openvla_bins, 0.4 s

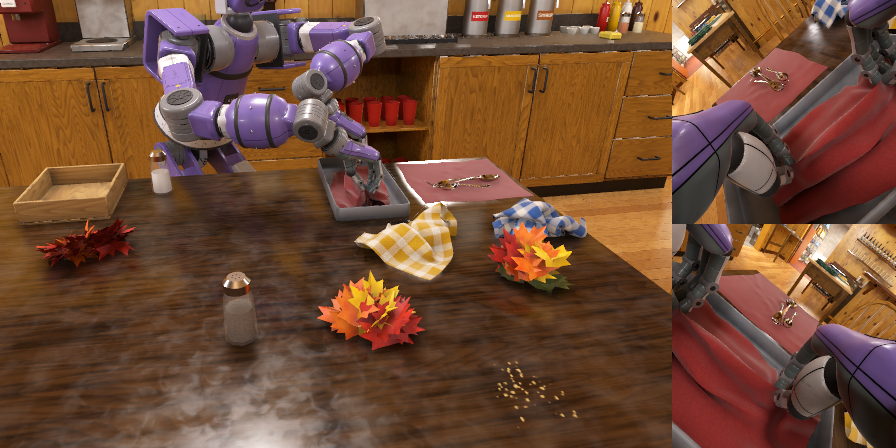R 68 -86 1224, 15 86 49, 92 -30 23, 0, tips 16 45 122, 20 57 126, 4 53 124, -12 50 122. L 38 -159 1364, 0 90 44, -100 -2 3, 0, tips 15 -45 122, 21 -57 125, 5 -55 124, -13 -54 122. Base. Camera 1258, 0 -90 -44

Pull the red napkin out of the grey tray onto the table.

128 128 128 128 128 128 1 128 128 128 128 128 128 128 128 128 128 128 128 126 127 126 128 128 128 0 128 128 128 128 128 128 128 128 128 128 128 128 128 128 128
